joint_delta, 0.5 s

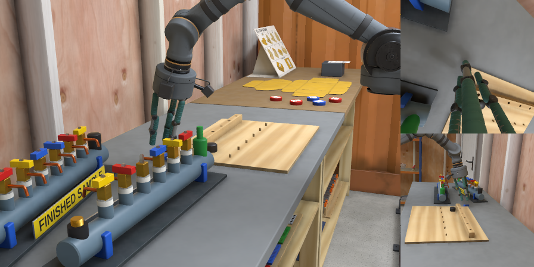R joints 14 -23 49 77 -23 45 -65, 741 6 60, 29 -8 -96, 90 -33 30, 36. Torso joints 731. Base. Camera 176 1028 397, 39 -88 -27, -92 -40 -2

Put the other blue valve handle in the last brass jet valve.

R483507544487460466561500
